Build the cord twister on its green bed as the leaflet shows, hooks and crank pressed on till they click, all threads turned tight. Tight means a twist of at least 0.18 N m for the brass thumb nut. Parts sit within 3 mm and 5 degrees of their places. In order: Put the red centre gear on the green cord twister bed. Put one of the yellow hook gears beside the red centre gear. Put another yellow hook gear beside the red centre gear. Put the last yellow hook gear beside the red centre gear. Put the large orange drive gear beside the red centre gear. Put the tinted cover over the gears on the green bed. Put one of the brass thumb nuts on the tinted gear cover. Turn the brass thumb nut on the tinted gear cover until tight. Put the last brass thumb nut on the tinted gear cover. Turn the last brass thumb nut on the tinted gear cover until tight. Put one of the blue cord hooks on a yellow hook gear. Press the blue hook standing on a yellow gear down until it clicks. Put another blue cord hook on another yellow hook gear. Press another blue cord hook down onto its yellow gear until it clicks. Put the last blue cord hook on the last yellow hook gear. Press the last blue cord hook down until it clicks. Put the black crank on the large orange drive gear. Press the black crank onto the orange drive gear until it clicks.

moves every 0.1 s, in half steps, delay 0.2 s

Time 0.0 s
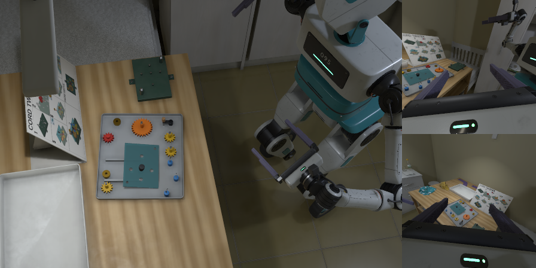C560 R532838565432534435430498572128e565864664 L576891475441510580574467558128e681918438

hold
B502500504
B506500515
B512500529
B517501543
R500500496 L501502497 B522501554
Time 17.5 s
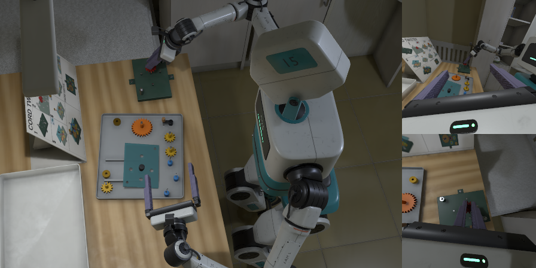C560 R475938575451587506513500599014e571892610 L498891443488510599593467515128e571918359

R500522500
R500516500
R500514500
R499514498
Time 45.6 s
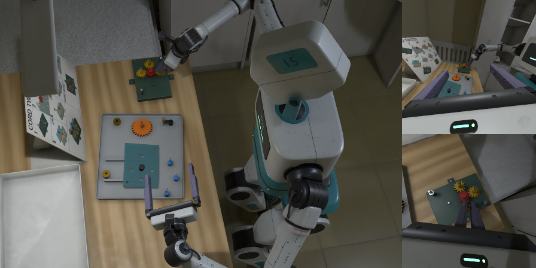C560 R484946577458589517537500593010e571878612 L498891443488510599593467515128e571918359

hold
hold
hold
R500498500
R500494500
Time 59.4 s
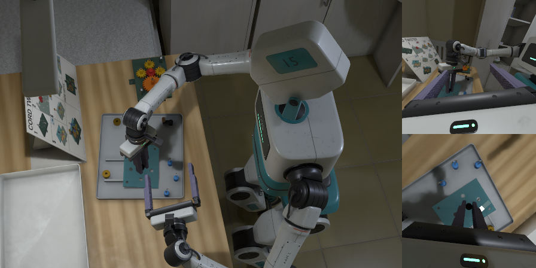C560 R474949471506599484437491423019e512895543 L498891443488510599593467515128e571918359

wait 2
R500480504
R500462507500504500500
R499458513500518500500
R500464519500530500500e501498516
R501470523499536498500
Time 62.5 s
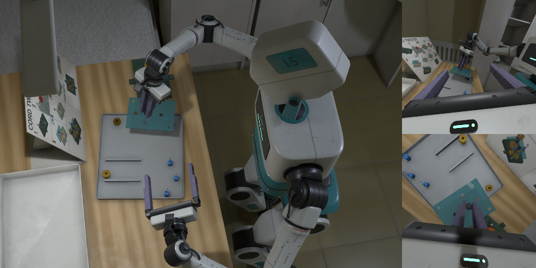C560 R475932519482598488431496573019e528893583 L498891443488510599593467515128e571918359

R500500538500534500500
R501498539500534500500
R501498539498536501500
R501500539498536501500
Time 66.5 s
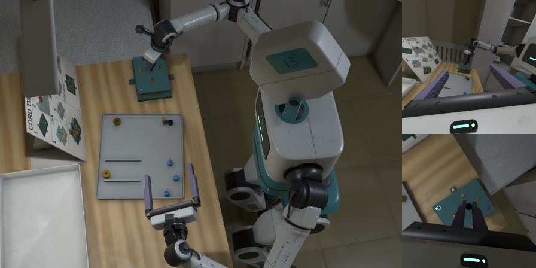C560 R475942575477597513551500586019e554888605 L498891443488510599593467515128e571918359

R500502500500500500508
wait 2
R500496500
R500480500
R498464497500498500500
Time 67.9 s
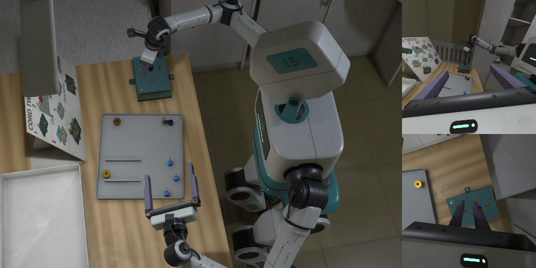C560 R470935565479598505522500598035e546889601 L498891443488510599593467515128e571918359

R482498461500462496500
R482500461500462496500
R481500462500464496500
R481500462502464496500
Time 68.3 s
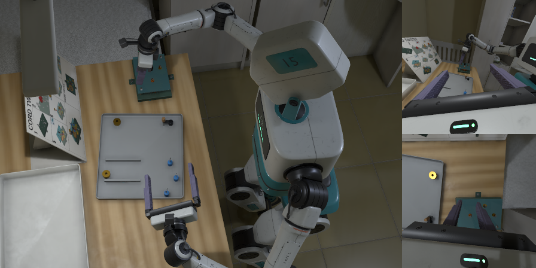C560 R466934557482598499493500600044e539891596 L498891443488510599593467515128e571918359

R483500463502462496500
R483500463502462496500
R482500464502464496500
R482500464502464496500
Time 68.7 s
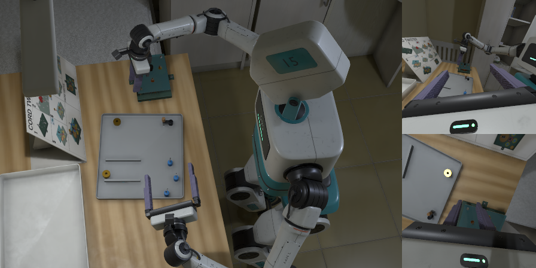C560 R462934549487599495465500594044e532891589 L498891443488510599593467515128e571918359

R482502464502462496500
R482502464502462496500
R482502464503464498500
R482502464503464498500
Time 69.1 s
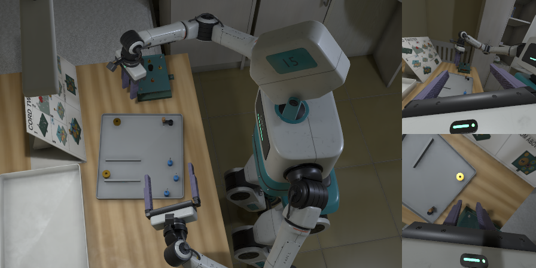C560 R458935540492599494439500579044e525890582 L498891443488510599593467515128e571918359

R482502464503462498500
R482502464505462497500
R480504465506464498500
R481506467504464500500
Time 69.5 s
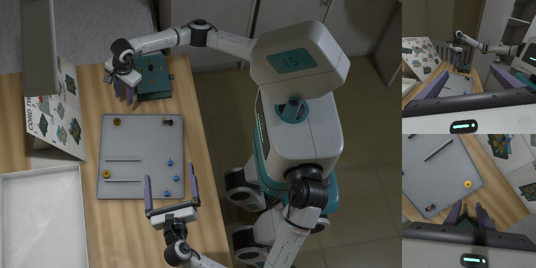C560 R454935533496600495419500559044e519888573 L498891443488510599593467515128e571918359

R481508467504462500500
R482512469504464500500
R488518477504472500500
R492522488502480499500
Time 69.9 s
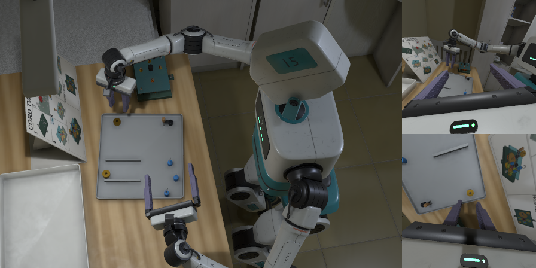C560 R450937525499600498406500533044e514885563 L498891443488510599593467515128e571918359

R497514495500490500500
hold
hold
hold
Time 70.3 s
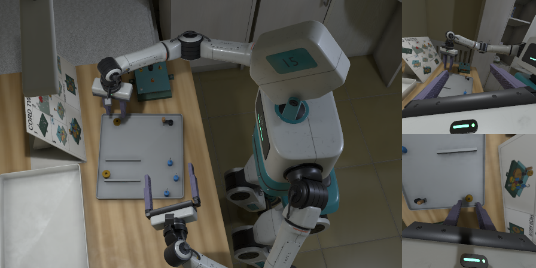C560 R448940522500600500402500518044e512885558 L497891443488510599593467515128e571918359

R501520497
R500540493
R500548493
R498546494
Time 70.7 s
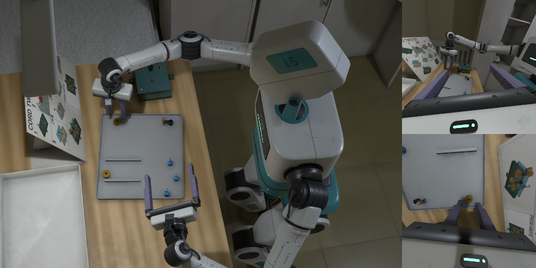C560 R448942521500600500402500518044e513886558 L498891443488510599593467515128e571918359

R499538498
R500526500
R500514500
hold
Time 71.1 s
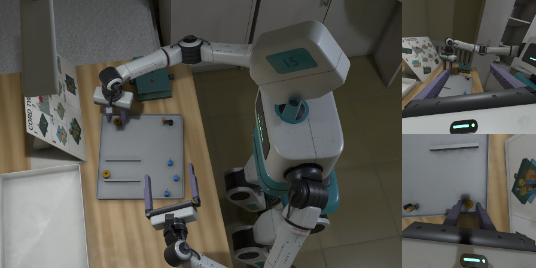C560 R448952520500600500402500518044e513890557 L498891443488510599593467515128e571918359

hold
R500498500500500500495
hold
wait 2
R500500500500500500495
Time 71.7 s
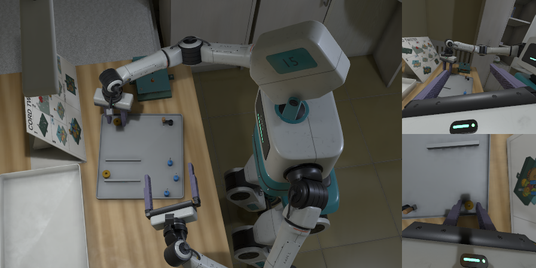C560 R448953520500600500402500518044e513891557 L498891443488510599593467515128e571918359

hold
R500500500500500500495
hold
R500500500500500500495
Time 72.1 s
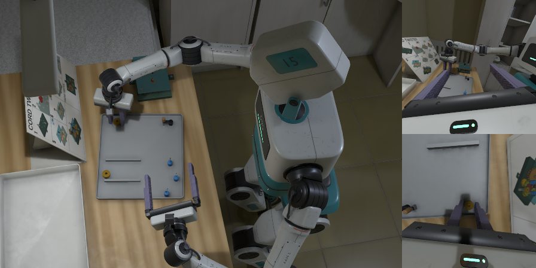C560 R448953520500600500402500518029e513891557 L498891443488510599593467515128e571918359

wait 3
R501480502500498500495
R501462502500492500500
R502458503500480500500
R505466504500470500500
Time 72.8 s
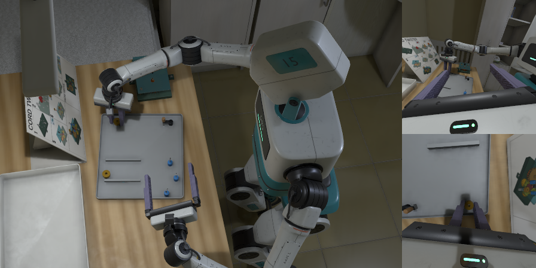C560 R448952520500600500402500517027e513890558 L497891443488510599593467515128e571918359

R504472507500464500500
R506474510502462499500
R509474513500462500500
R510476515500464500500
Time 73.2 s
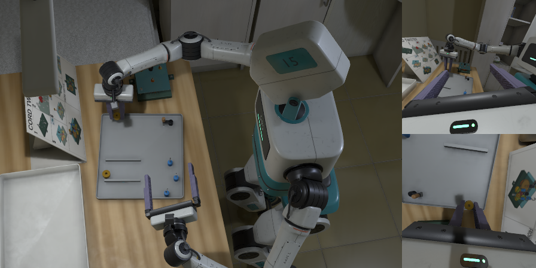C560 R449944521500600500400500496027e513887559 L498891443488510599593467515128e571918359

R511478517499464498500
R512480519499462498500
R513484520500464500500
R514486522500464500500
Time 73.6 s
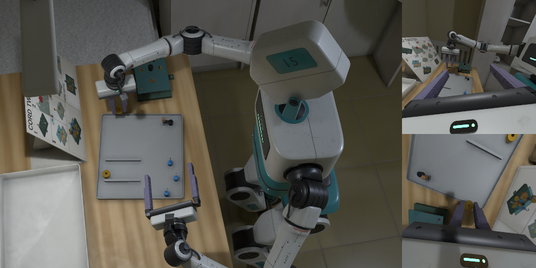C560 R451938524500600500405500468027e514884563 L498891443488510599593467515128e571918359

R515490524502464499500
R515492524502464499500
R518494524500462500500
R518496524500462500500
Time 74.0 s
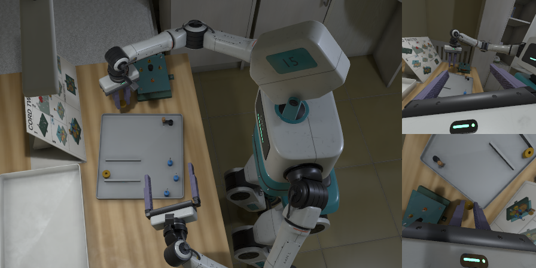C560 R454935529500600500418500443027e516883569 L498891443488510599593467515128e571918359

R516498525499464498500
R516500525499464498500
R516500525500464500500
R516500525500464500500
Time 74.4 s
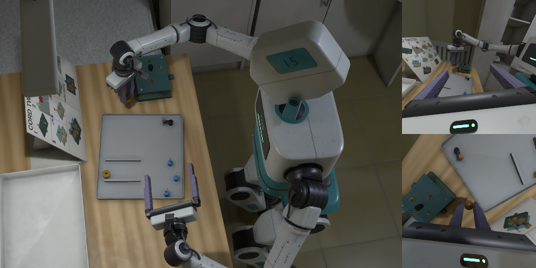C560 R458934535500600500438500422027e519883575 L498891443488510599593467515128e571918359

R516500525500462500500
R516500525502462499500
R518502524502464499500
R517502523500464500500
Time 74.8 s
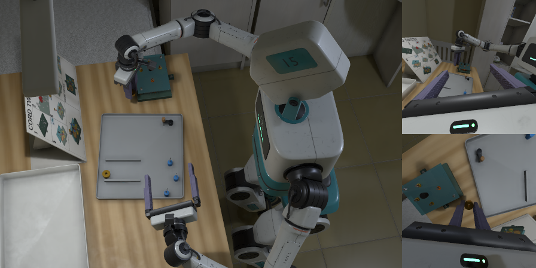C560 R461934540500600499463499407027e523882581 L498891443488510599593467515128e571918359

R516502525499464498500
R516502525499462498500
R516504525500462500500
R515506524500464500500
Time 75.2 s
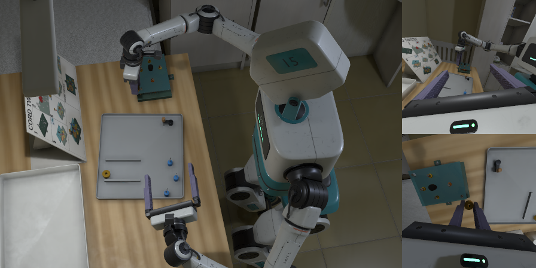C560 R465935546500600500491500400027e527882586 L498891443488510599593467515128e571918359

R511510517500472500500
R506514510500480500500
R503510505
R501504502500498500500
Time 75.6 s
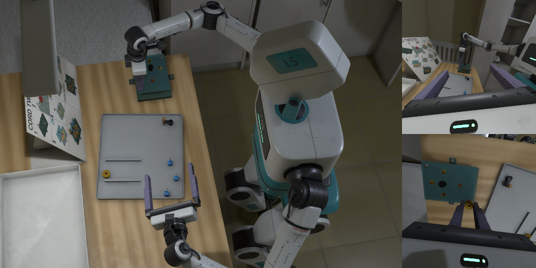C560 R468936551500600500517499401027e531882590 L498891443488510599593467515128e571918359

hold
hold
R500508500
R500514500502500499500
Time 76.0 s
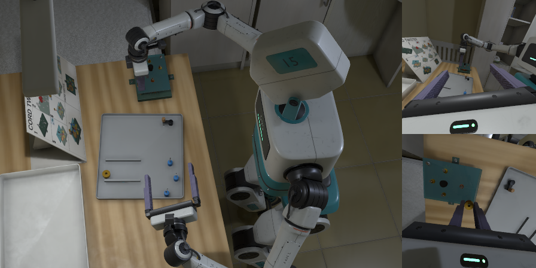C560 R469938551500600500522500402027e531883591 L498891443488510599593467515128e571918359

R500514500
R500510500
R500510500
R500510500
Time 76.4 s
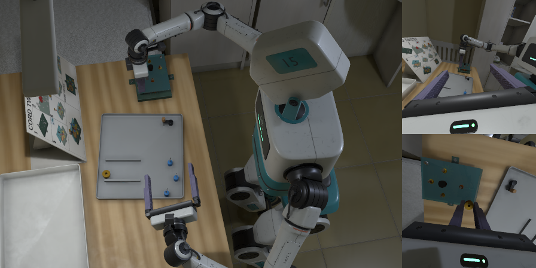C560 R469940551501600500522500402027e531884590 L498891443488510599593467515128e571918359

R500506500
hold
hold
R500502500500546500500
R500502500500592500500
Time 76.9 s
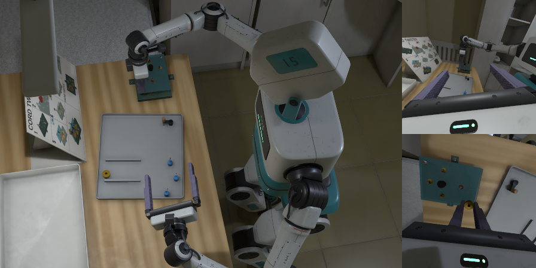C560 R469942551501600500522500402027e531884590 L498891443488510599593467515128e571918359

R500502500500608500500
R500502500500610500500
R500502500500608500500
R500502500500608500500
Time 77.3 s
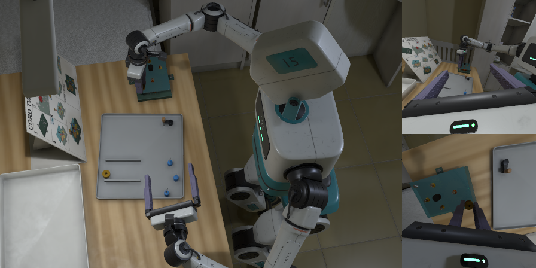C560 R469942551501600500467500406027e532885590 L498891443488510599593467515128e571918359

R500502500500610500500
R500502500500610500500
R500502500500608500500
R500502500500608500500
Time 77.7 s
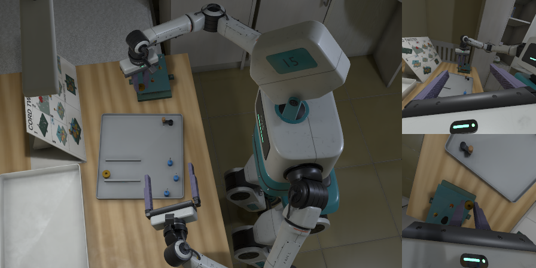C560 R469942551500600499408500461027e532886590 L498891443488510599593467515128e571918359

R499502498500610500500
R499502498500610500500
R499502498500610500500e502518496
R499502498498608501500
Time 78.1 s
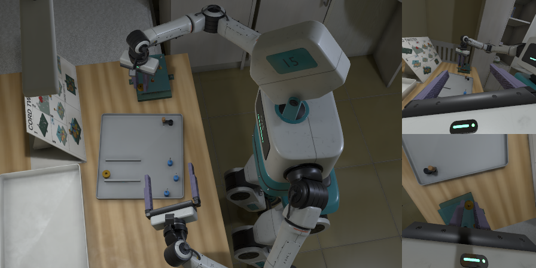C560 R469942551500600499409500542027e532888590 L498891443488510599593467515128e571918359

R497502499498608501500
R498502501500610500500
R498502501500610500500
R498502501500610500500
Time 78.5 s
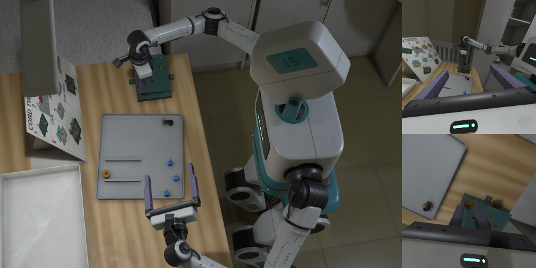C560 R469942551499600499471500596027e532890590 L498891443488510599593467515128e571918359

R498502501500610500500
R498502501500608500500
R498502501500608500500
R498502501500610500500e499492503
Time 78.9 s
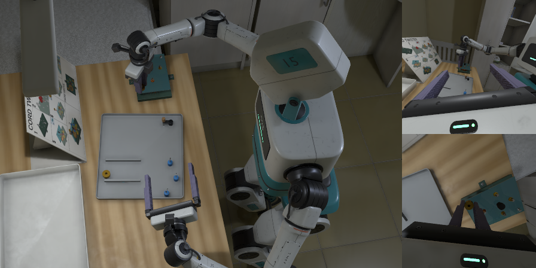C560 R469942551499600500552500586027e532892589 L498891443488510599593467515128e571918359

R498502501500610500500
R498502501500610500500
R498502501500610500500
R498502501500602500510
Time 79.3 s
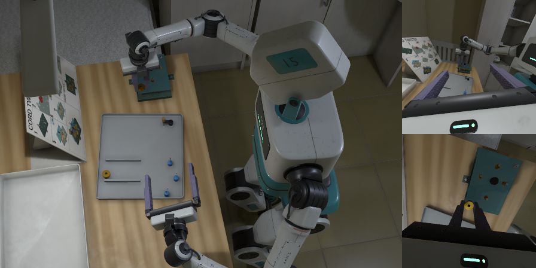C560 R469942551500600500598500519027e532892588 L498891443488510599593467515128e571918359

R500502500500570500507
R500502500500534500500
R500502500500512500500
hold
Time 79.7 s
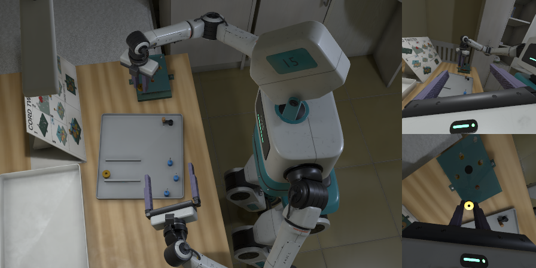C560 R469942551500600501587500451027e531894587 L498891443488510599593467515128e571918359

R500500500
hold
hold
hold
R500500500500454500500
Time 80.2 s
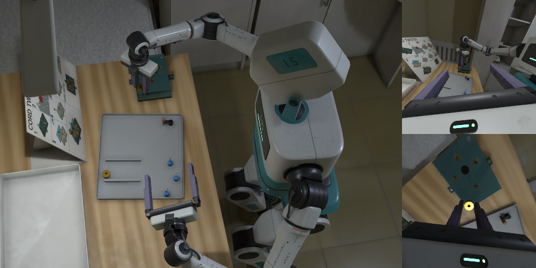C560 R469942551500600501584500446034e531894587 L498891443488510599593467515128e571918359

R500500500500406500500
R498498501500392500500
R500498500500392500500
R500500500500390500500
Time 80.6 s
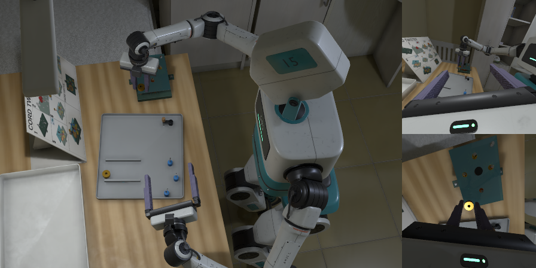C560 R469942551500600501599500489034e532893588 L498891443488510599593467515128e571918359

R500500500501390502500
R500500500500392500500
R500500500500392500500
R499500498500390500500
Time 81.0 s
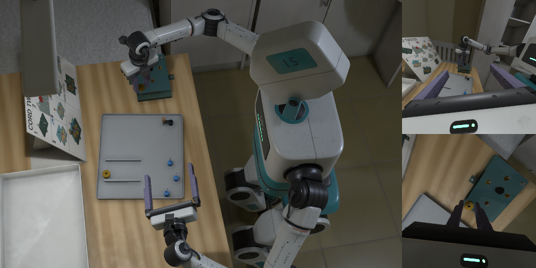C560 R469942551499600501575500566034e532891589 L498891443488510599593467515128e571918359

R500500500500390500500
R500500500500392500500
R500500500498392501500
R500500500500390500500
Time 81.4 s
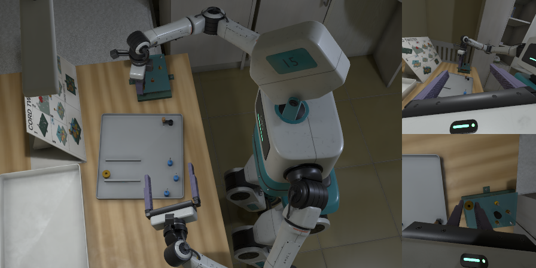C560 R469942552499600500501500600034e532889590 L498891443488510599593467515128e571918359

R500500500500390500500
R500500500500392500500
R500500500500392500500
R500498500500390500500
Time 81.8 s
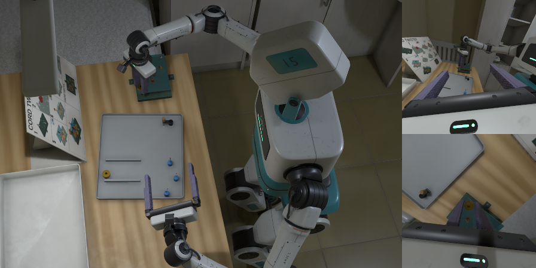C560 R469942551499600499427500568034e532888590 L498891443488510599593467515128e571918359

R500498500500390500500
R500500500500392500500
R500500500500392500500
R500500500500390500500
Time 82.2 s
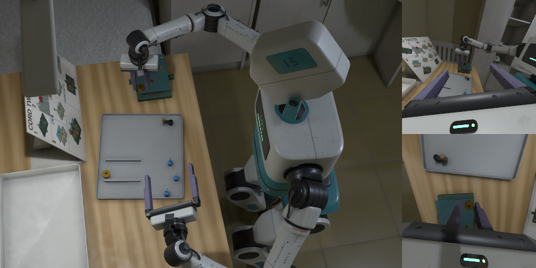C560 R469942551500600499400500491034e532887591 L498891443488510599593467515128e571918359

R500500500500390500500
R500500500500392500500
R500500500500392500500
R501500502500392500500
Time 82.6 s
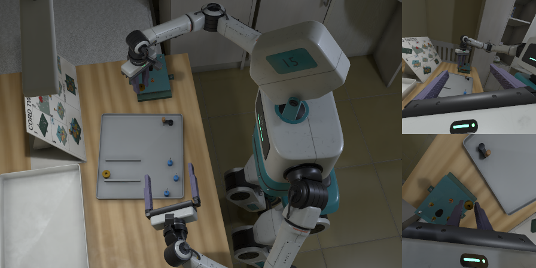C560 R469942551501600499440500420034e532885590 L498891443488510599593467515128e571918359

R501500502500398500495
R500500500501430502500
R500500500501466502500
R500500500500488500500
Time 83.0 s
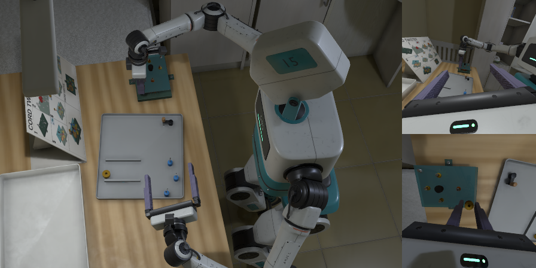C560 R469942551501600500512500401034e532885591 L498891443488510599593467515128e571918359

hold
R499500498500500500495
hold
hold
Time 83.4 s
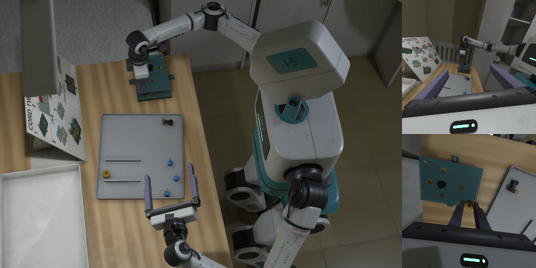C560 R469942551500600500522500402027e532884591 L498891443488510599593467515128e571918359

hold
R500500500500500500495
R500500500500508500500
R500500500500546500500
R500500500500588500500
R500500500500606500500
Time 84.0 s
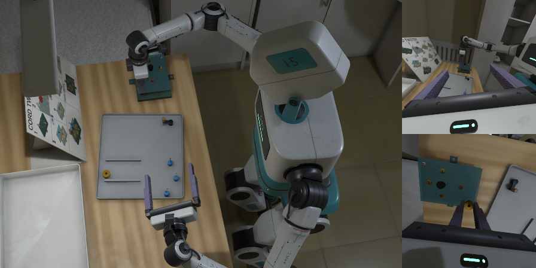C560 R469942551500600500514500401027e532884591 L498891443488510599593467515128e571918359

R500500500500608500500
R500500500500608500500
R500500500500610500500
R500500500500610500500
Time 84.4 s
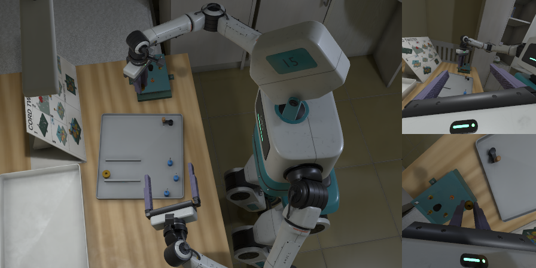C560 R469942551500600500440500420027e532885591 L498891443488510599593467515128e571918359

R500500500499608498500
R500500500499608498500
R500500500500610500500
R500500500500610500500
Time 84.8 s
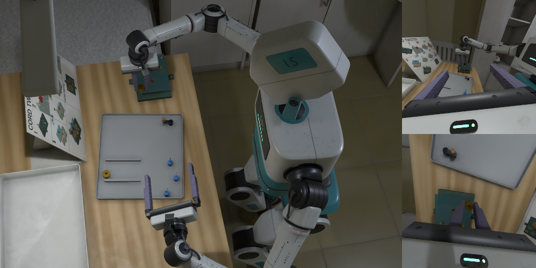C560 R469942551500600499400500491027e532887590 L498891443488510599593467515128e571918359

R500500500500610500500
R500500500500610500500
R500500500500608500500
R500500500500608500500e500498500
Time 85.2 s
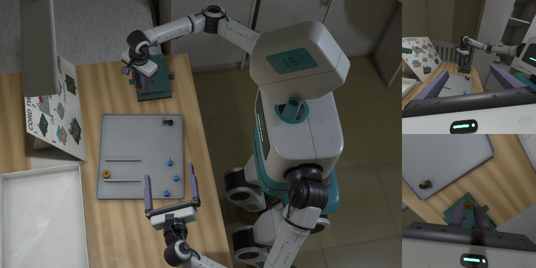C560 R469942551499600499427500569027e532888590 L498891443488510599593467515128e571918359

R500500500500610500500
R500500500500610500500
R500500500500608500500
R500500500500608500500
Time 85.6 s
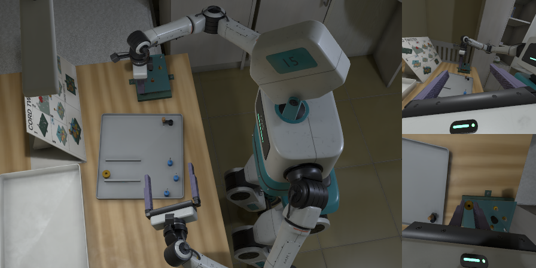C560 R469942551499600500502500600027e532889590 L498891443488510599593467515128e571918359

R500500500500610500500
R500500500500610500500
R500500500500610500500
R500500500500610500500
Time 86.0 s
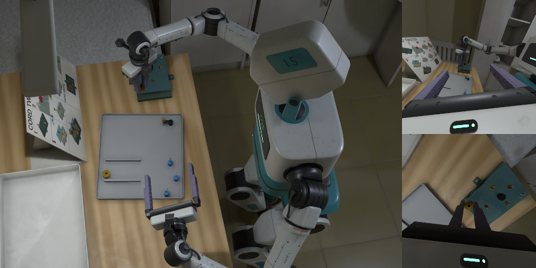C560 R469942551499600501575500566027e532890589 L498891443488510599593467515128e571918359

R500500500500608500500
R500500500500608500500
R500500500500604500510
R500500500500570500507
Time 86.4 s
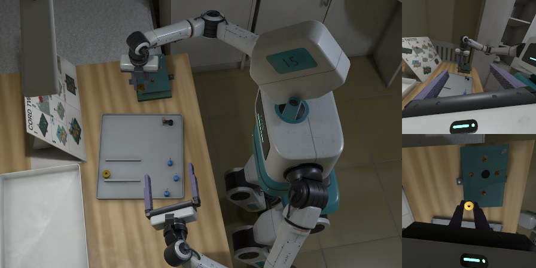C560 R469942551500600501599500488027e532892588 L498891443488510599593467515128e571918359

R500500500500534500500
hold
R500500500500502500500
hold
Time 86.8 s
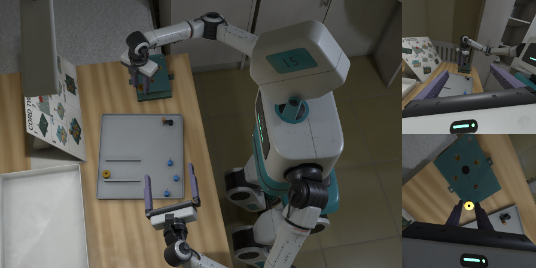C560 R469942551500600501584500446036e531894587 L498891443488510599593467515128e571918359

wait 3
R500500500500454500500
R500500500500408500500
R500500500500392500500
R500500500500390500500
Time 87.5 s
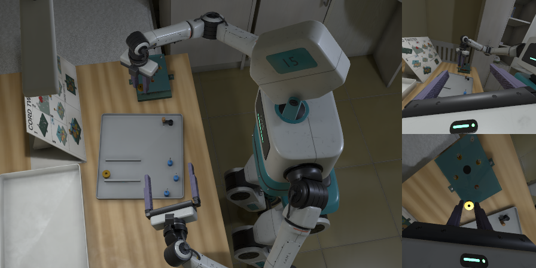C560 R469942551500600501591500459034e531893588 L498891443488510599593467515128e571918359

R500500500500390500500
R500500500500392500500
R498500501500392500500
R500500500500390500500
